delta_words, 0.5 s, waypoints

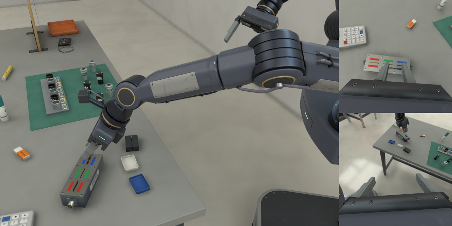R 236 381 981, -56 67 -49, -76 -17 63, 110. L -214 538 652, -59 80 6, 10 0 99, 34. Camera 641, 0 55 84, 100 0 0

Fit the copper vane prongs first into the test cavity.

R right 0 tipaway 0 L left 15 down 21 near 25 cw 1 close 11
